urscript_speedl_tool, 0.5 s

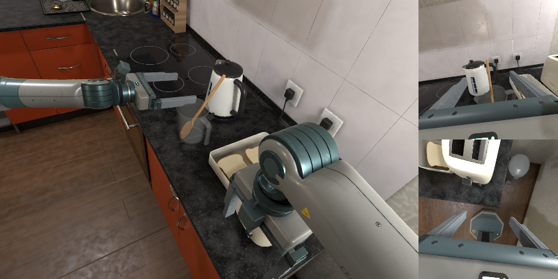R 124 469 181, 0 100 0, 50 0 -87, 128. L -41 466 668, 86 17 49, 50 0 -87, 126. Camera 1570, 7 72 69, 99 -10 0

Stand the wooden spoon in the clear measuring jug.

speedl(in_tool([0.000, -0.001, 0.000, 0.00, 0.00, 0.00]), a=5) # right
rq_move(0) # right
speedl(in_tool([0.002, -0.002, -0.006, 0.00, 0.00, 0.00]), a=5) # left
rq_move(3) # left
